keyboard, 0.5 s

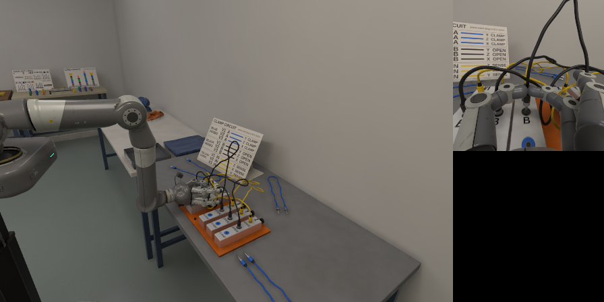R -68 647 1031, 88 2 48, 48 -1 -88, 0, tips 0 -14 158, 30 95 176, 0 8 161, -30 94 176. Base. Camera 1619, 1 41 91, 100 -3 0

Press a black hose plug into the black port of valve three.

> a3 f7 s2 k2 j1
